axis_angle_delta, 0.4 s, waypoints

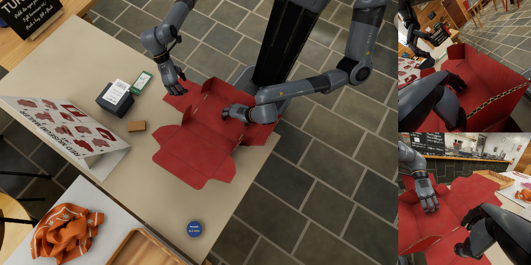R 550 -172 925, -32 30 -90, 79 61 -8, 40, tips 17 18 124, 26 75 125, 6 75 125, -15 74 121. L 499 79 818, 1 -1 -100, -7 100 -1, 76, tips 15 0 123, 28 -92 125, 6 -93 124, -17 -93 121. Base. Camera 930 246 1821, -26 -24 -93, -61 79 -4

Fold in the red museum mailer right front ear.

right position: 2.0 2.6 1.1; rotation: -0.06 -0.31 0.95 32.0; gripper: 3.3; thumb: 0.0 0.2 0.0; index: 0.0 -0.2 0.1; middle: 0.0 -0.2 0.1; ring: 0.0 0.0 0.0
left position: -0.7 0.2 -1.2; rotation: 0.09 0.71 -0.70 1.5; gripper: 7.4; thumb: 0.2 -0.2 0.1; index: 0.0 0.0 0.0; middle: 0.0 0.1 0.0; ring: 0.0 0.0 0.0
base: 0.0 0.0 0.0
